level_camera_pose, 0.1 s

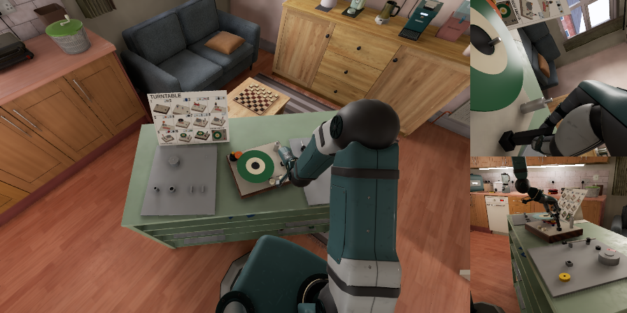R 236 773 472, 30 89 35, -34 -24 91, 1, tips 16 34 125, 16 57 126, 6 45 66. Base. Head 32 58. Camera 903, 0 85 53, 100 0 0
R559693368530589535466476591001t500500500i500500500m500500500 B500500500 E500500

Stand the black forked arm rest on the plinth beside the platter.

R559695368530589535466476591000t501507498i501492498 E501500
